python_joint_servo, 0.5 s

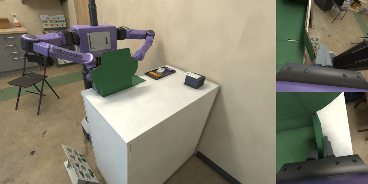R joints 103 60 61 126 37 73 54, 491 -204 929, 45 1 -89, 4 -100 1, 13. L joints 88 71 67 130 120 44 -80, 329 78 948, -16 -81 -56, -99 12 12, 0. Torso joints 782. Base. Camera 1309 -523 1442, -66 54 -52, 61 79 4
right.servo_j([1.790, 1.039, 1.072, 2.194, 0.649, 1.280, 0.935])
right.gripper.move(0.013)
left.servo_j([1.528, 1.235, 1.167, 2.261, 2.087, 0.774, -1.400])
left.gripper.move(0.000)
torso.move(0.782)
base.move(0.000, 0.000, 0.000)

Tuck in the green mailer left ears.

right.servo_j([1.788, 1.038, 1.070, 2.195, 0.633, 1.277, 0.942])
right.gripper.move(0.007)
left.servo_j([1.543, 1.084, 1.201, 2.094, 2.098, 0.588, -1.256])
